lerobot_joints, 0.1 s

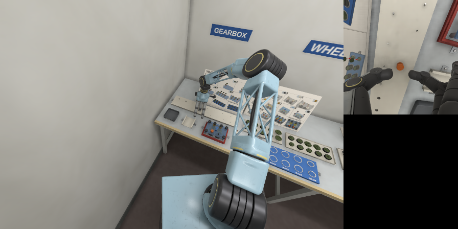R joints 27 63 32 84 -40 47 -142, 805 -92 38, -4 1 -100, -95 31 4, 36, tips 0 -30 158, 30 125 157, 0 28 160, -30 123 159. Torso joints 600. Base. Camera 16 199 930, 63 -3 -78, -5 -100 0
{"j1.pos": 27.3, "j2.pos": 63.0, "j3.pos": 31.8, "j4.pos": 84.4, "j5.pos": -39.7, "j6.pos": 46.8, "j7.pos": -142.4, "grip.pos": 23, "thumb_x.pos": 0.0, "thumb_y.pos": -30.4, "thumb_z.pos": 157.9, "index_x.pos": 30.3, "index_y.pos": 124.8, "index_z.pos": 156.7, "middle_x.pos": 0.0, "middle_y.pos": 28.5, "middle_z.pos": 159.9, "ring_x.pos": -30.3, "ring_y.pos": 122.8, "ring_z.pos": 158.8, "t1.pos": 599.9, "forward.pos": 0.0, "left.pos": 0.0, "turn_left.pos": 0.0}

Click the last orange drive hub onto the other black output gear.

{"j1.pos": 27.3, "j2.pos": 62.9, "j3.pos": 31.6, "j4.pos": 84.8, "j5.pos": -40.0, "j6.pos": 46.0, "j7.pos": -142.0, "grip.pos": 23, "thumb_x.pos": 0.0, "thumb_y.pos": -30.8, "thumb_z.pos": 157.6, "index_x.pos": 30.3, "index_y.pos": 124.7, "index_z.pos": 156.8, "middle_x.pos": 0.0, "middle_y.pos": 28.7, "middle_z.pos": 159.9, "ring_x.pos": -30.3, "ring_y.pos": 126.0, "ring_z.pos": 156.3, "t1.pos": 599.9, "forward.pos": 0.1, "left.pos": 0.0, "turn_left.pos": 0.0}
